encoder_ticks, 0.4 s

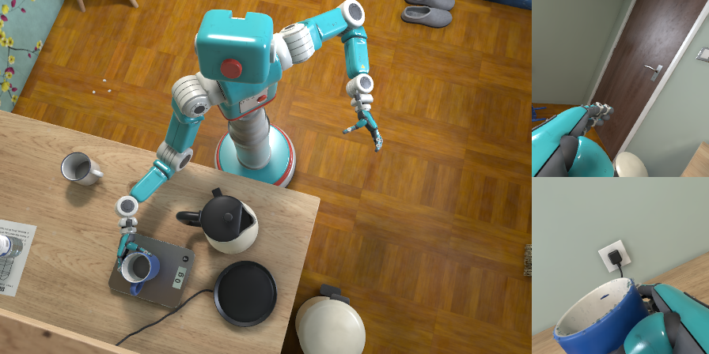R joints 17 27 63 76 70 -48 21, 334 -493 104, 95 26 -16, 26 -96 1, 63, tips 10 -9 81, 13 73 80, 2 73 81, -9 72 80, -19 67 68. L joints -35 63 20 128 -11 -3 154, 335 201 133, 49 -85 -17, -87 -50 0, 63, tips 10 20 75, 13 -82 75, 2 -81 76, -9 -82 73, -19 -79 59. Torso joints 276. Camera 539 -181 1187, -23 10 -97, 48 87 -3
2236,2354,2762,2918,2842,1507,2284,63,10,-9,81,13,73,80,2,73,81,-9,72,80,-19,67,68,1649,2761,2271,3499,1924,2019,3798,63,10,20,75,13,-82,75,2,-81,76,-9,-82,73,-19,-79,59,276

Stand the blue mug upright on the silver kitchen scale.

2237,2352,2762,2913,2846,1509,2278,58,9,25,79,14,55,84,4,57,82,-8,57,83,-18,64,70,1649,2760,2270,3499,1924,2020,3798,63,9,20,74,13,-81,75,2,-82,76,-8,-82,73,-19,-79,59,276
